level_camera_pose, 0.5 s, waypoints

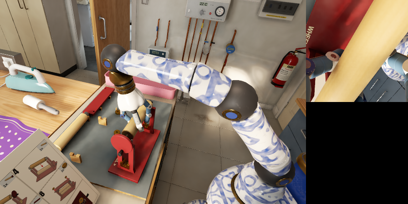R -11 437 451, 31 95 -1, 91 -30 -29, 34, tips 0 -25 148, 23 15 146, -19 12 145. Base. Camera 621, 5 60 80, 100 -8 0
R497609363531595499591470471034t500500500i500500500m500500500 B500500500

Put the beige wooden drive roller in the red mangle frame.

R497629363529596496591471472019t500510497i497492498m501494499
